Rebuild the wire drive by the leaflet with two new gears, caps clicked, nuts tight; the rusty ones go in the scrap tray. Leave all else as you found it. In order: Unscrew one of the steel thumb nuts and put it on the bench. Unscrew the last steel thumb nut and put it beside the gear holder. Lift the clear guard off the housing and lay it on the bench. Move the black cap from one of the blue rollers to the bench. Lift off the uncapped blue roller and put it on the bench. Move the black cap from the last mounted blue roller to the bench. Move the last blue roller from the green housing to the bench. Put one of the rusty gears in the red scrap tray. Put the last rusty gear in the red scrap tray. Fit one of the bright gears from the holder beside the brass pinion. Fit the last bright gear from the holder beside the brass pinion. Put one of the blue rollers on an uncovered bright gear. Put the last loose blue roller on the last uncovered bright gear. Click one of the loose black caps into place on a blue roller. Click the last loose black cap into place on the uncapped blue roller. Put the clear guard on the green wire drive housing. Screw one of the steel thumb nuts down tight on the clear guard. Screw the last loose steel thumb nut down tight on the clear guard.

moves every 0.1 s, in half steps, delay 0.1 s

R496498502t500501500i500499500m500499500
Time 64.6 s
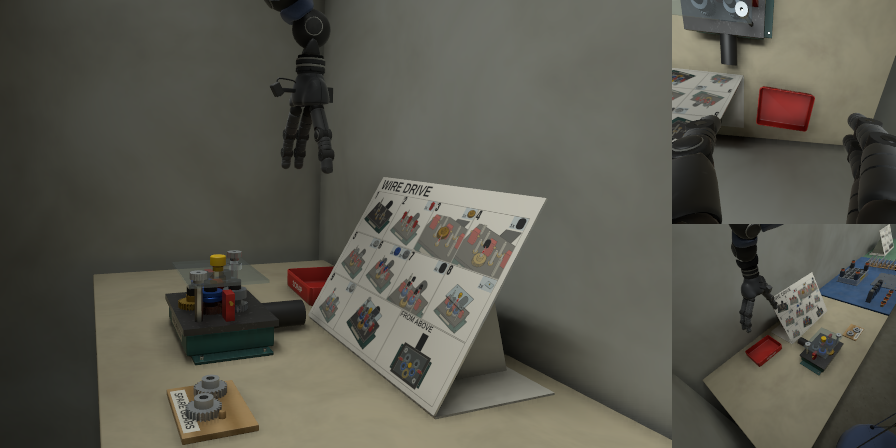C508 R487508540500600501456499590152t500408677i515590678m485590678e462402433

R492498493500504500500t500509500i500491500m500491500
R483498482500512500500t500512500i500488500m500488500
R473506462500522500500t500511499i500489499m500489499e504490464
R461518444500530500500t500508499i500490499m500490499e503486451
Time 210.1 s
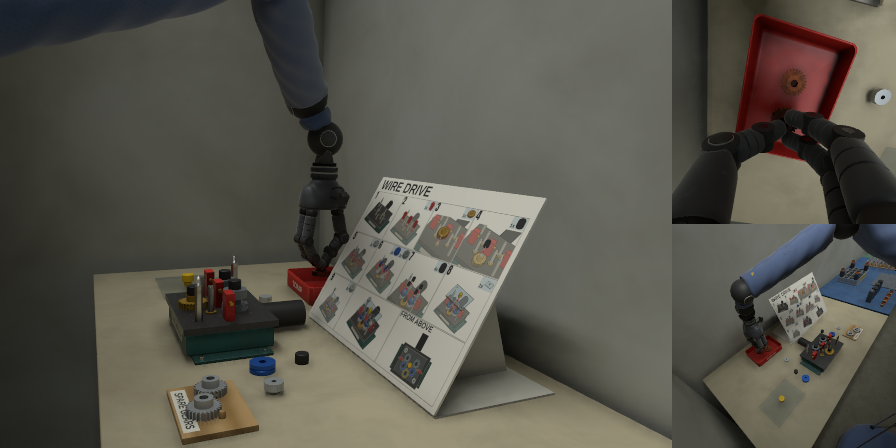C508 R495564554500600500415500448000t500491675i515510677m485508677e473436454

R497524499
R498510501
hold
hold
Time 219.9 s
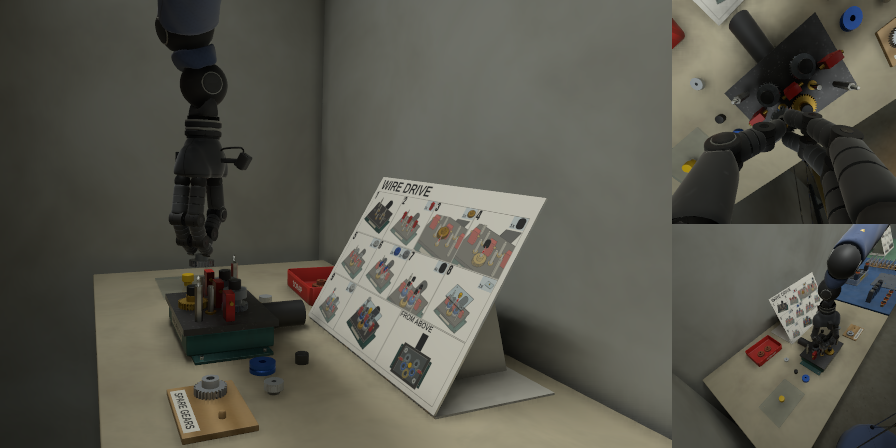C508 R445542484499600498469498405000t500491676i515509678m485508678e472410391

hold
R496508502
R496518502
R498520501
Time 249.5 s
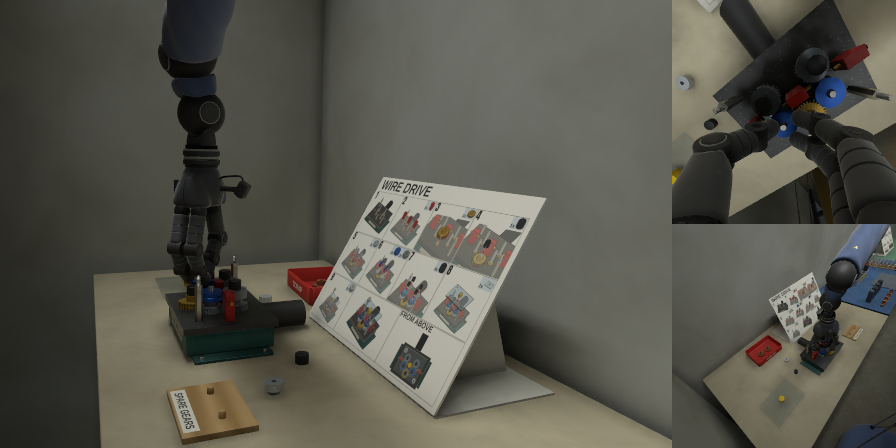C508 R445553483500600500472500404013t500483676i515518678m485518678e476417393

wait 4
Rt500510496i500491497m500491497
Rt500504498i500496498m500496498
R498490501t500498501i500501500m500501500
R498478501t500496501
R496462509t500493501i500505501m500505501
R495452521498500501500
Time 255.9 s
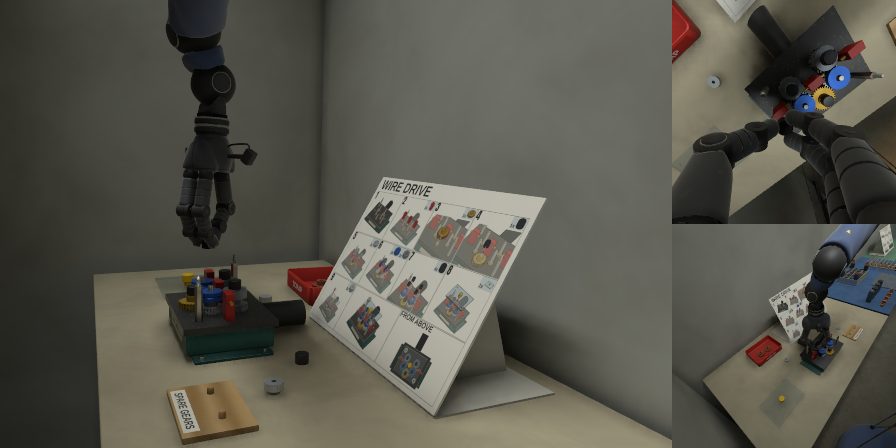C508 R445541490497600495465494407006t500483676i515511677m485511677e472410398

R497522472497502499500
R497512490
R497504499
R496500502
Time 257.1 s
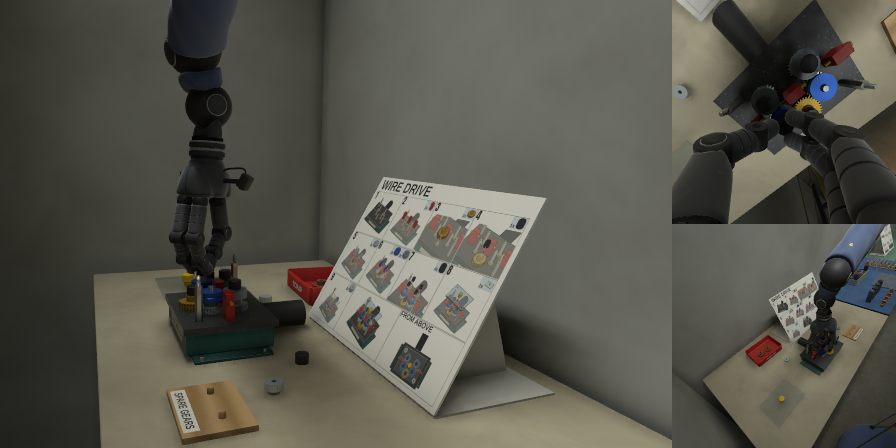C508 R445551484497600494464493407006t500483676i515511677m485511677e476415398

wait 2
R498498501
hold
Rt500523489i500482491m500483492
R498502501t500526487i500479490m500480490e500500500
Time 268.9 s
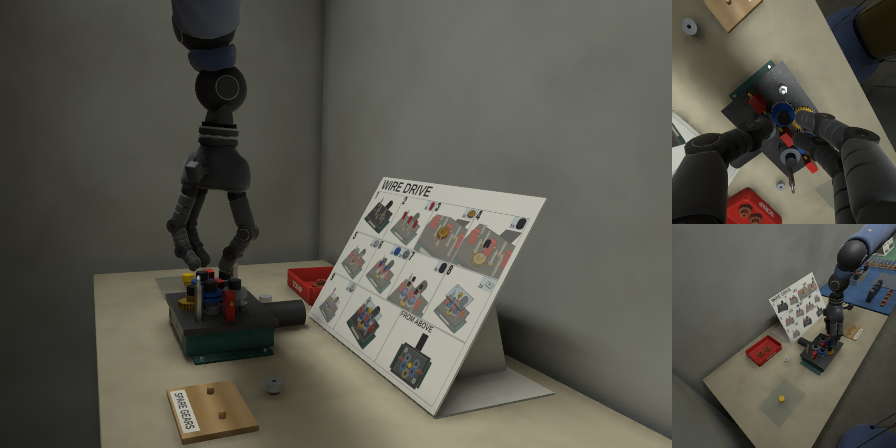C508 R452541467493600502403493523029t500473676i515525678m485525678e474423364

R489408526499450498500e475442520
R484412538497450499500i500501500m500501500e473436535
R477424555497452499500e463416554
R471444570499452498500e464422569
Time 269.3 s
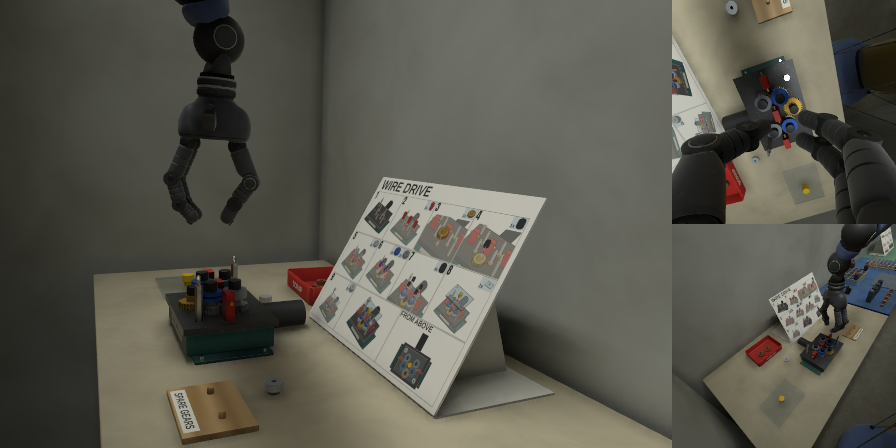C508 R450522473495600500401495488032t500472676i515526678m485526678e468407371

R466464581499450498500e479446584
R463488588500450500500e493472594
R465508587502452499500e501488595
R465520587502450499500e503496596
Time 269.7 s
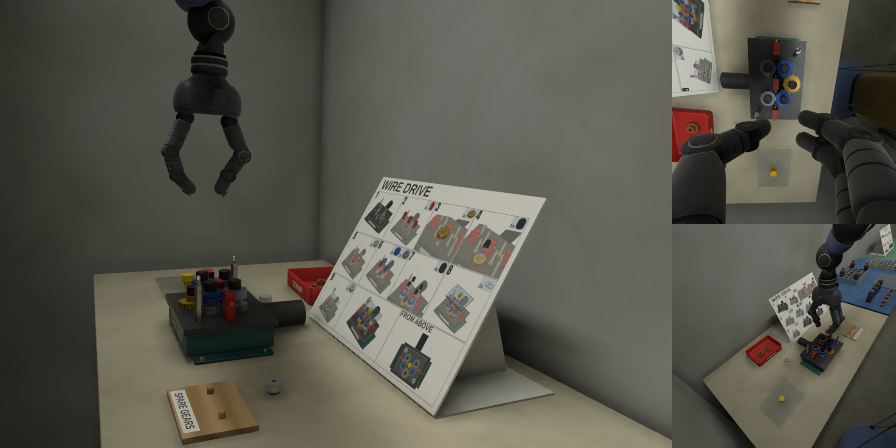C508 R444517491496600497412495453032t500472676i515527678m485527678e464398392

R463530583502450499500e504506597
R464538582502452499500
R465544580504452500500e515532592
R466546577504452500500e512534586
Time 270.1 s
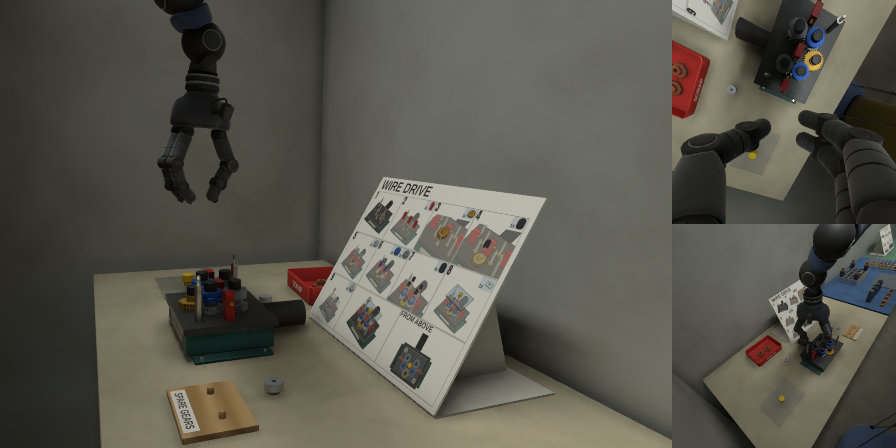C508 R437524508498600496434496425032t500472676i515527678m485527678e465400414

R467550574504450500500
R467552574504450498500
R469554573504452498500
R470556571503452501500
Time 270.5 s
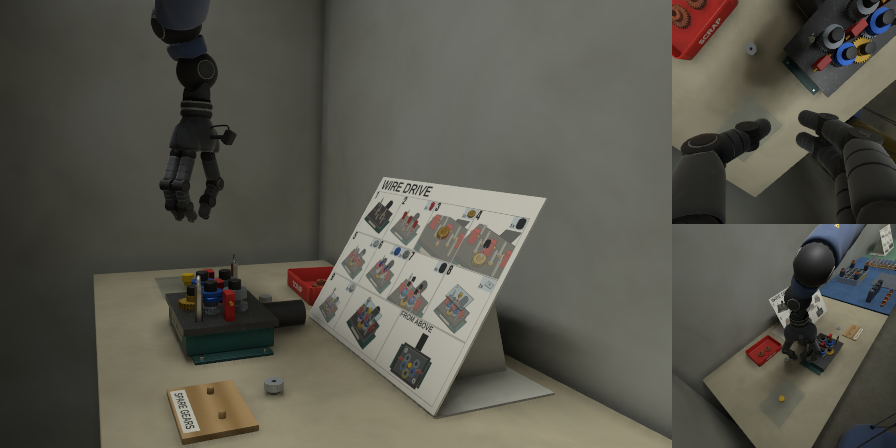C508 R431535524499600497465497406032t500472676i515527678m485527678e464406434

R469560569503450501500e488530584
R470560568504450500500e484528581
R472560567504452500500
R471562565504452500500
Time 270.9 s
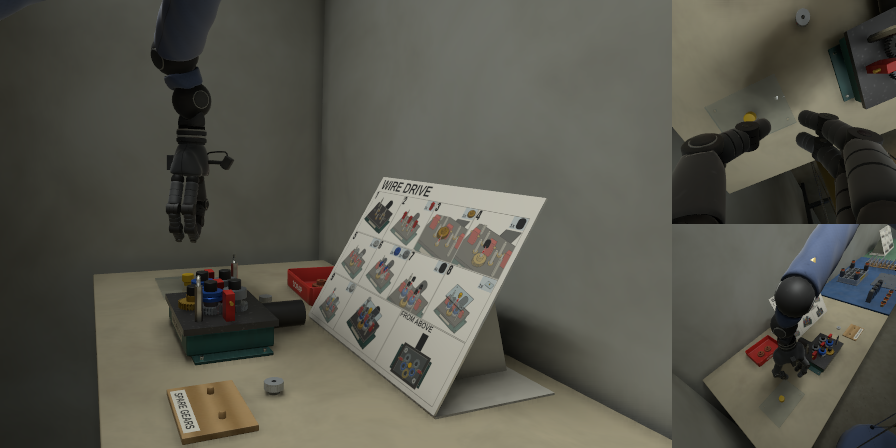C508 R426547539499600498501498400032t500472676i515527678m485527678e461412453

R474564561504454500500
R476558558504456500500
R482546543502466499500
R489532526502476499500
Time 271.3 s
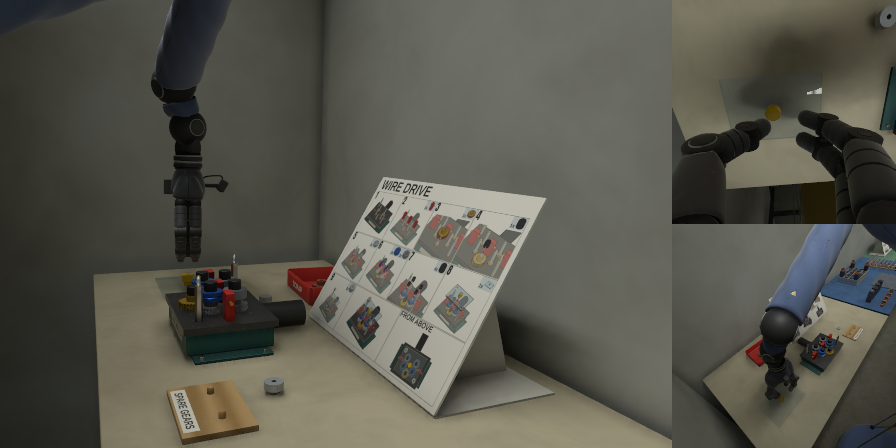C508 R421560552499600499533499406032t500472676i515527678m485527678e457419467

R493516513
hold
R499498498502500499500
hold
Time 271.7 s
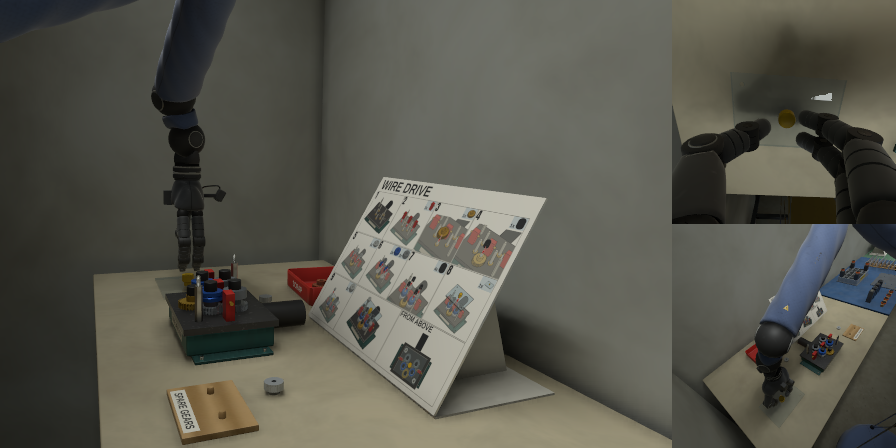C508 R420564554500600500540500408032t500472676i515527678m485527678e457420469

R498500501
R498510501e499508507
R499524498500502500500e504516507
R499530498
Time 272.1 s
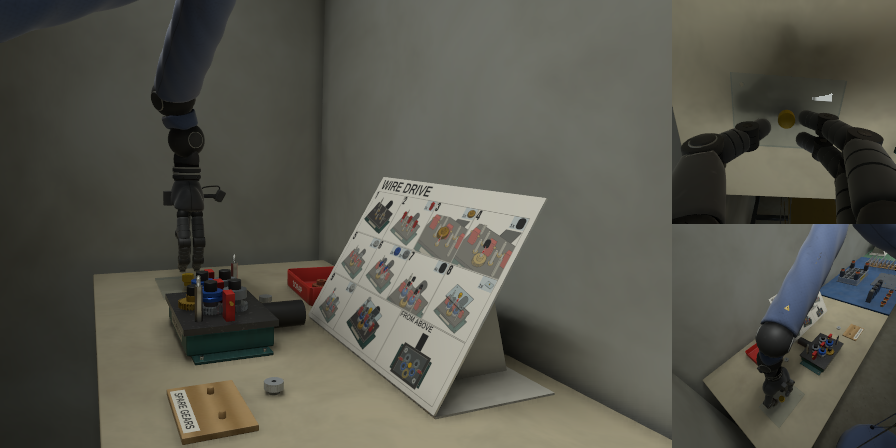C508 R420565554500600500540500408032t500472676i515527678m485527678e457421470

R497530499
R496524502
R496518502
hold
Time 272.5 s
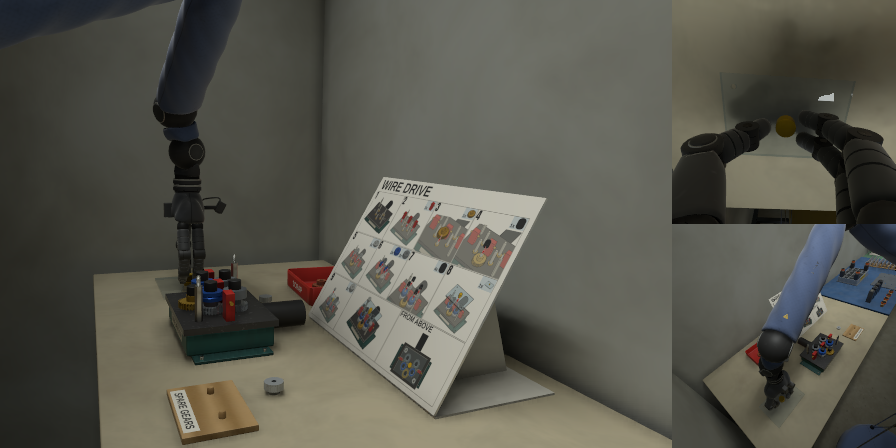C508 R420572554500600500540500408032t500472676i515527678m485527678e458425471

hold
Rt500503500i500496500m500496500
Rt500511500i500488500m500488500
hold
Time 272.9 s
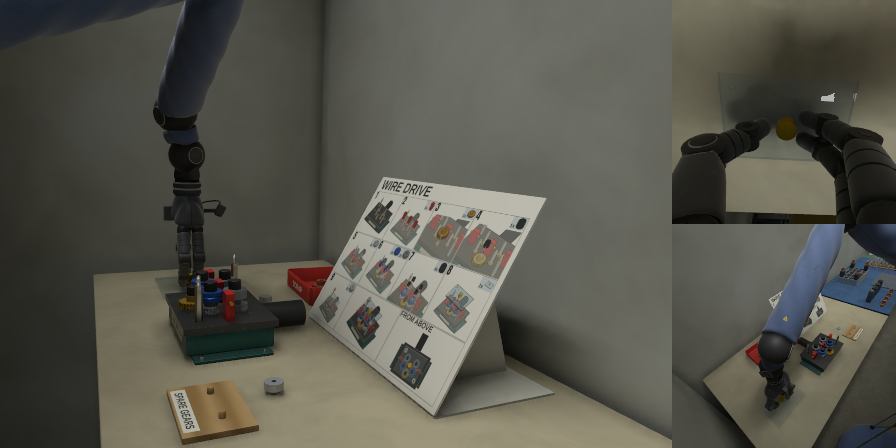C508 R420572554500600500540500408029t500474676i515525678m485525678e458425471

Ri500494500m500494500
Rt500504498i500496498m500496498
Rt500513494i500490495m500490495
Rt500521489i500483492m500483492
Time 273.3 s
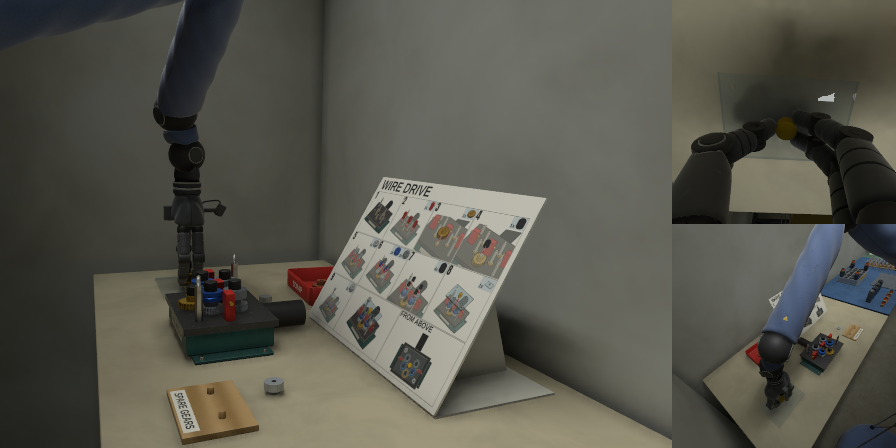C508 R420572554500600500540500408015t500480676i515518678m485518678e458425471

Rt500521490
Rt500521490i500483493m500483493
R497498499
hold
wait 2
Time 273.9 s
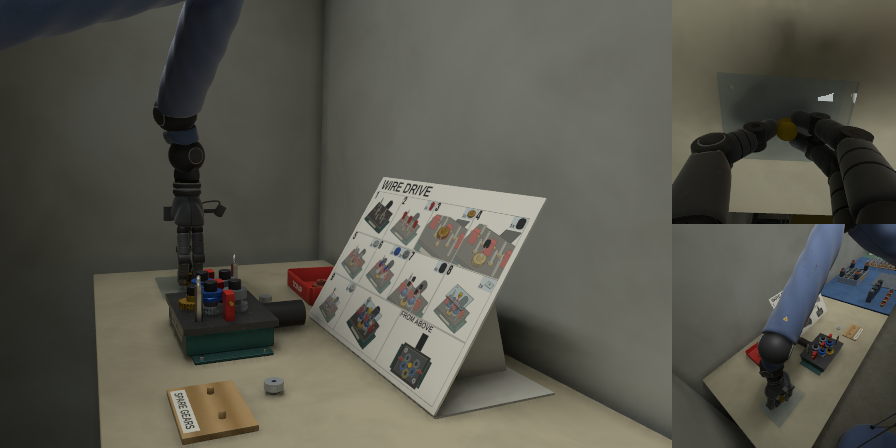C508 R420572554500600500540500408013t500482675i515517677m485517677e458425472

R498484501
R497466499
R501442493
R505424484
R514412467e500440444
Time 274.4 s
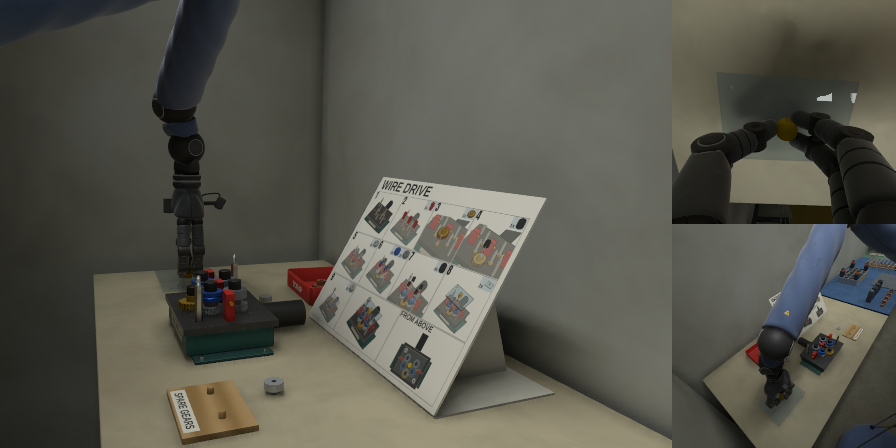C508 R420566553500600500540500408013t500482675i515517677m485517677e458421469

R523410449e505436425
R529420430e514444411
R536434418e518456402
R539448411e521464398
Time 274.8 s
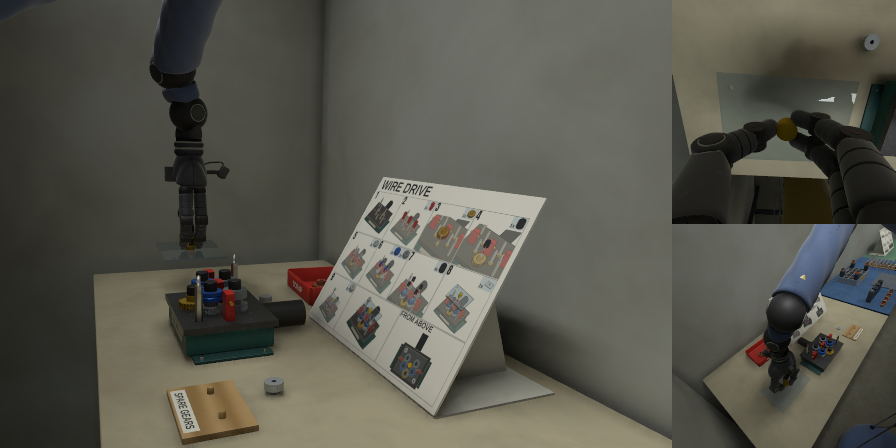C508 R425549543500600501540501408013t500482675i515517677m485517677e458408453

R541456406e522472396
R541464403e521478394
R542472401e518484393
R542480401e516488394
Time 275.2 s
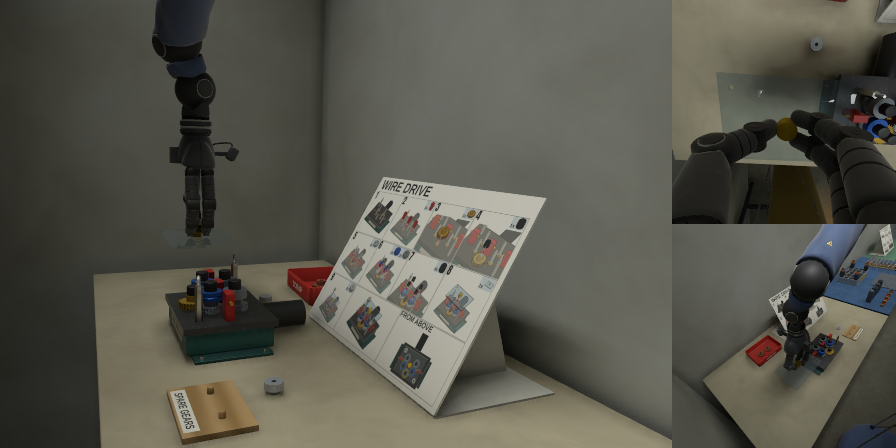C508 R435539520500600501540501408013t500482675i515517677m485517677e463400424

R544484400e515492392
R544488400e513498391
R543492398e510504391
R542496401e507508394
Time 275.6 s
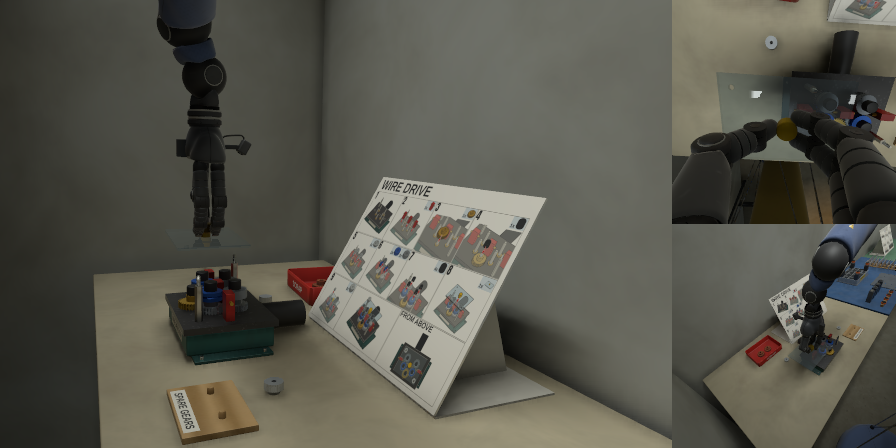C508 R444536498500600501540501408013t500482675i515517677m485517677e465399400

R540500409e505510402
R532504424e502512419
R523506445
R510506472
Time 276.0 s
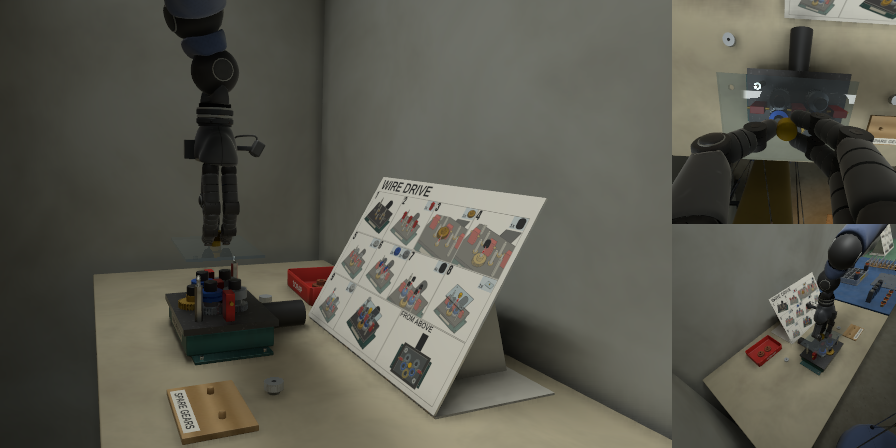C508 R452537480499600501540501408013t500482675i515517677m485517677e466401383

R502506492497498499500
hold
R496500502
hold
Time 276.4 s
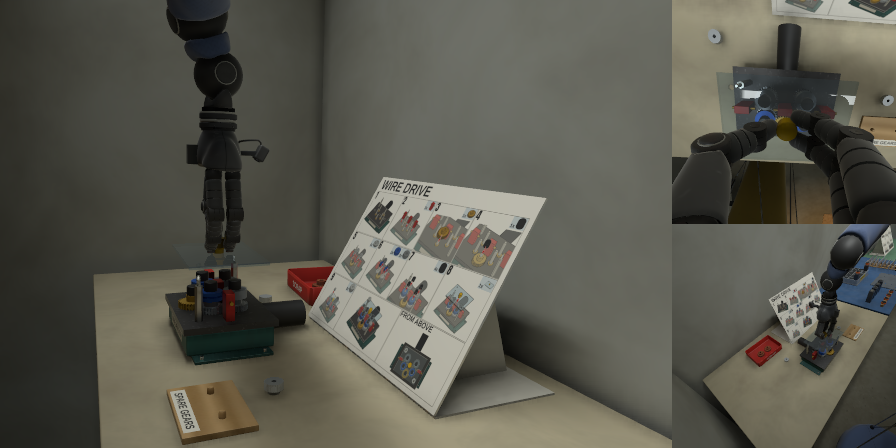C508 R453539478500600500541500409013t500482675i515517677m485517677e466402382

hold
R496504502
R495512503
R495516503
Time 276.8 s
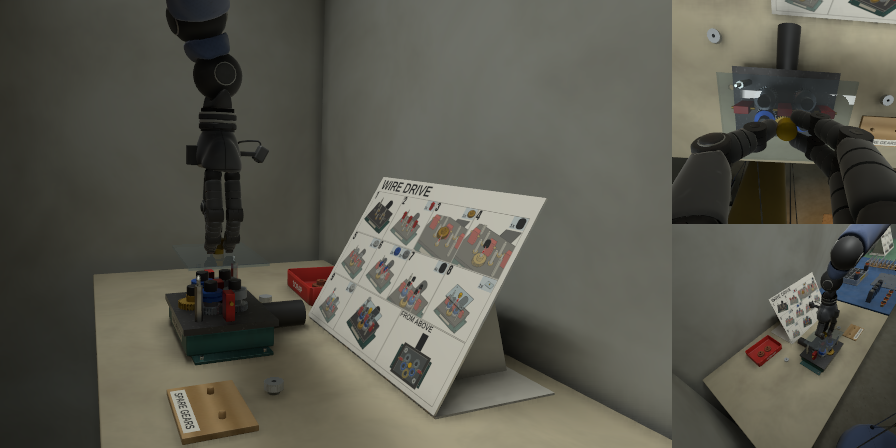C508 R453540478500600500541500409013t500482675i515517677m485517677e467403383

R496514502
R498512501
R498512501
hold
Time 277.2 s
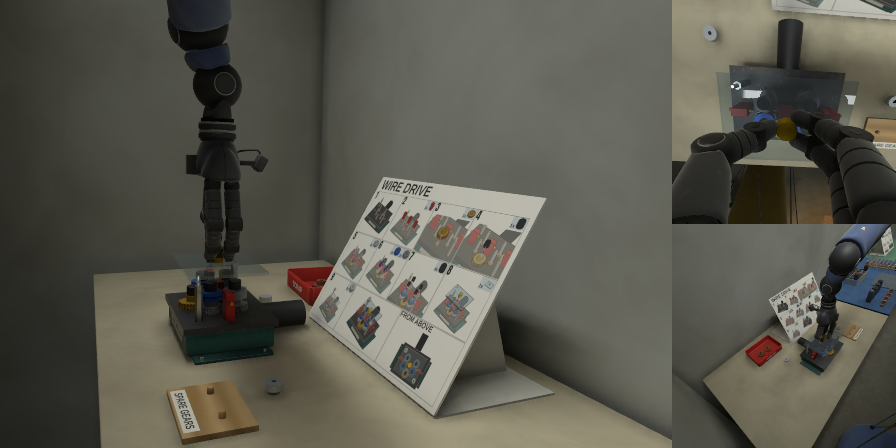C508 R453543478500600500541500409013t500482675i515517677m485517677e469405385

R496500502
hold
hold
R497500499
R497504499
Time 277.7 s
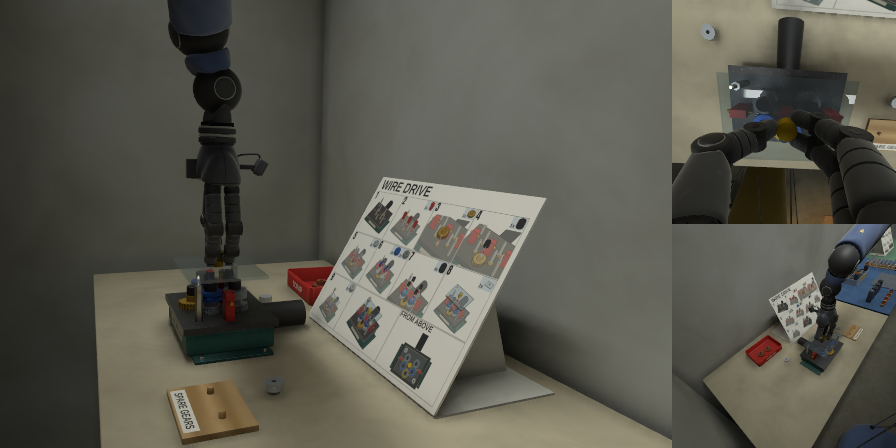C508 R453544478500600500541500409013t500482675i515517677m485517677e469405385

R498506501
R496506502
hold
hold
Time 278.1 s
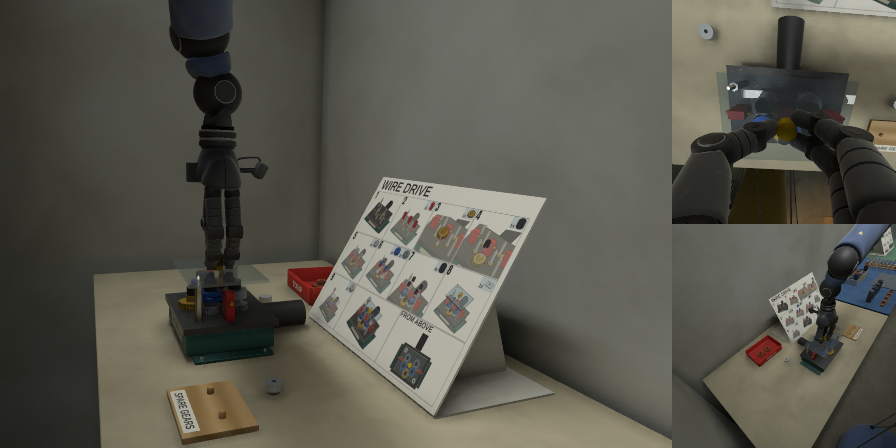C508 R453546478500600500541500409013t500482675i515517677m485517677e470406386

hold
R498498501t500511496i500491497m500491497
Rt500501500i500499500m500499500
Rt500499500i500501500m500501500
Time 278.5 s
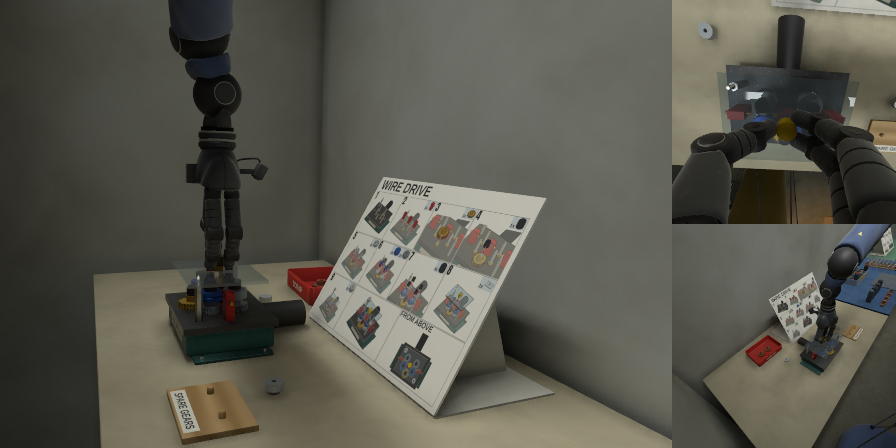C508 R453546478500600500541500409015t500481676i515518678m485518677e470406386

Rt500498500i500503500m500503500
Rt500497500i500504500m500504500
Rt500496500i500504500m500504500
Rm500503500
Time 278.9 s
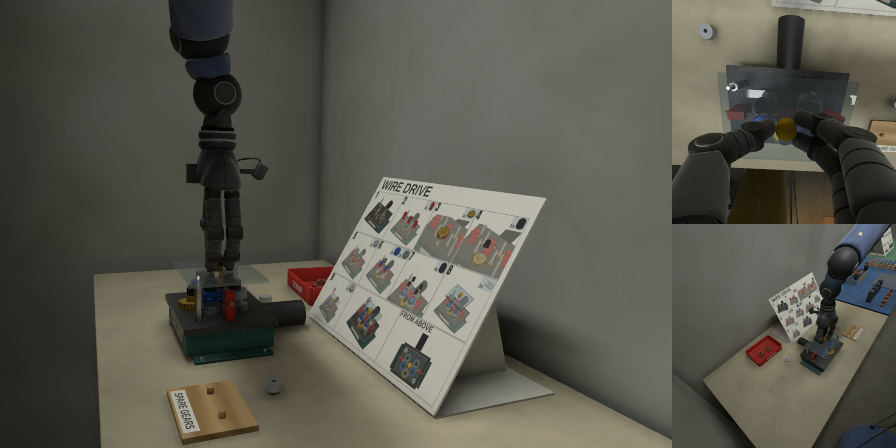C508 R453546478500600500541500409022t500477676i515522678m485522678e470406385

Ri500503500m500503500
Rt500498500
Ri500502500m500502500
R496488500e494494494
R497470499t500499500e488484486
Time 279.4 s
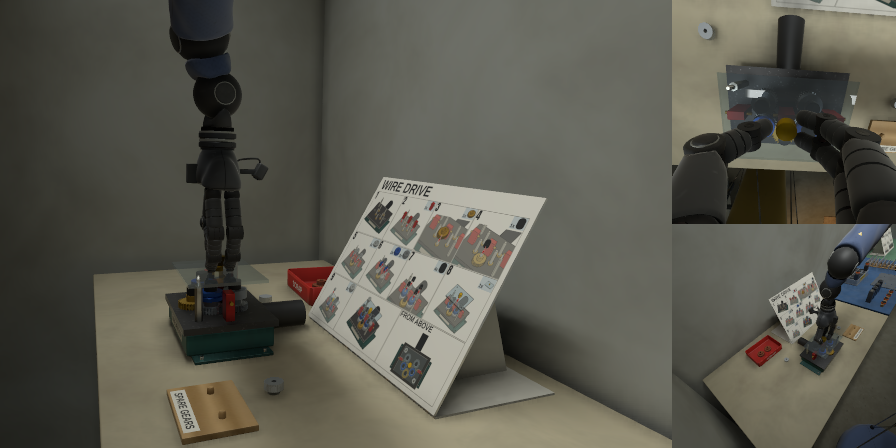C508 R453546478500600500540500409028t500474676i515525678m485525678e469406385

R500458509500498500500t500498500i500501500m500501500e485480490
R503458523500494500500e488482504
R510466549500486500500e493486533
R520474580500476500500e497488563
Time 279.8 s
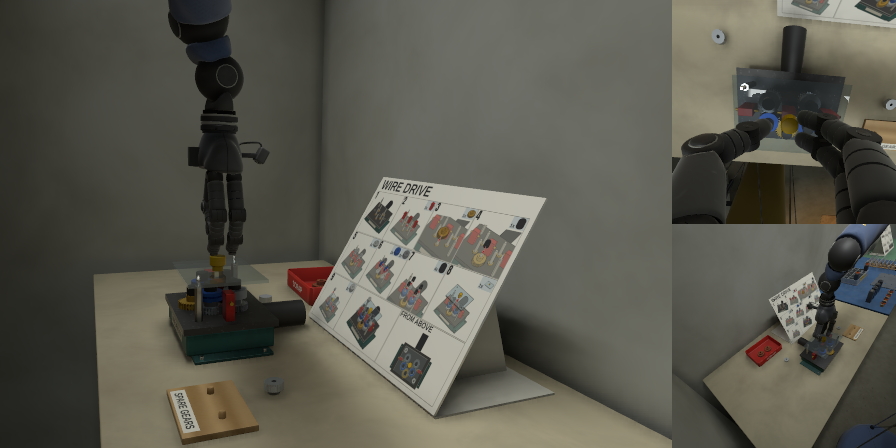C508 R454538483500600500545500411031t500472676i515526678m485526678e466401387

R527488601500472500500e501496588
R528502608500470500500e504506597
R527518606500470500500e506516601
R525534602502470499500e508526600
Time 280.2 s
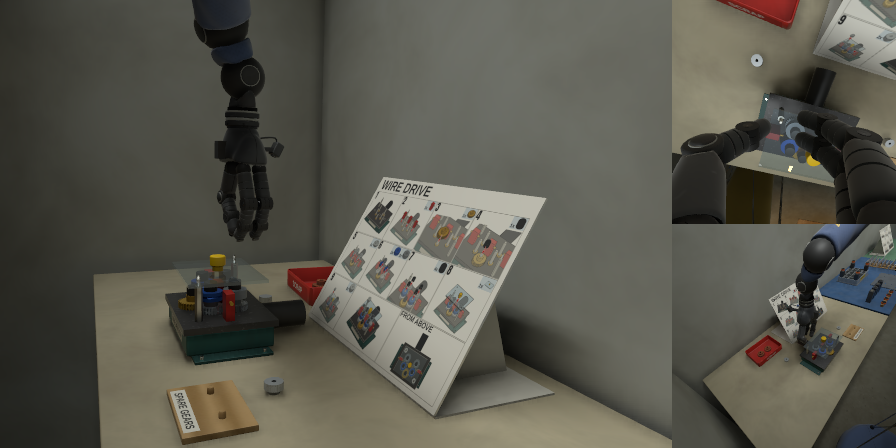C508 R461538505499600499563500423031t500472676i515526678m485526678e466401408

R522552593502470499500
R520570580502468499500
R516586564504468498500
R509594543504472498500
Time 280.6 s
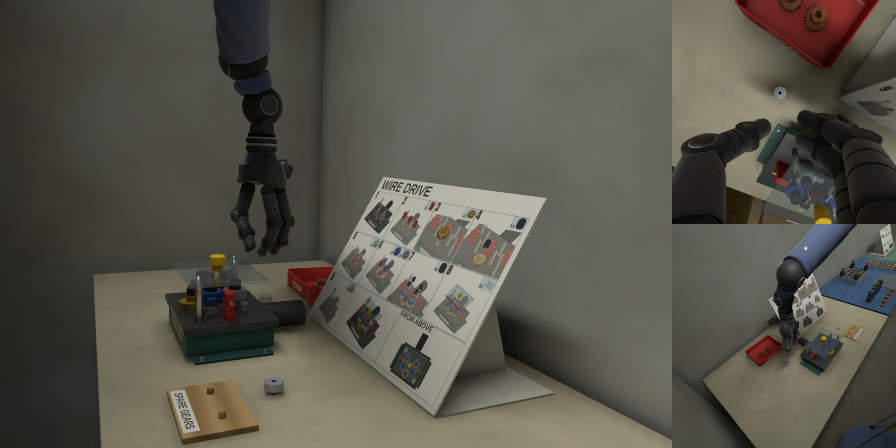C508 R466552522499600499579500439031t500472676i515526678m485526678e469410428

R502584521502476499500e517550545
R498566510502482499500
R497538504504488498500
R497516499
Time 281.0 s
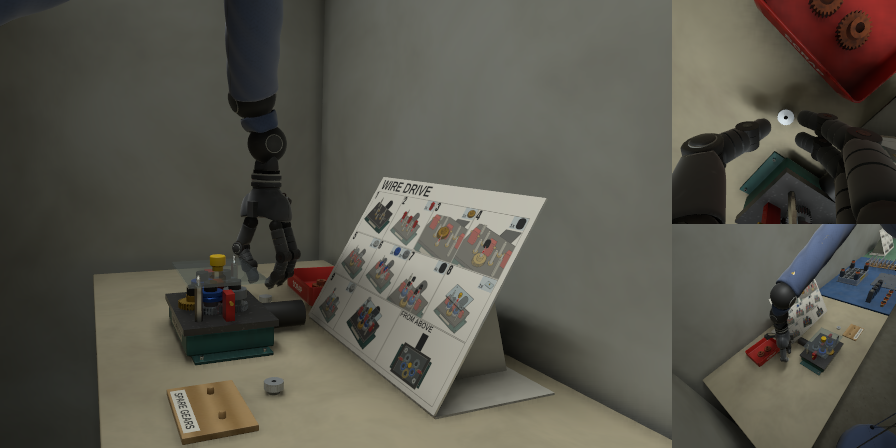C508 R466567525499600499587500451031t500472676i515526678m485526678e472418435

hold
hold
hold
R497508504e507518505
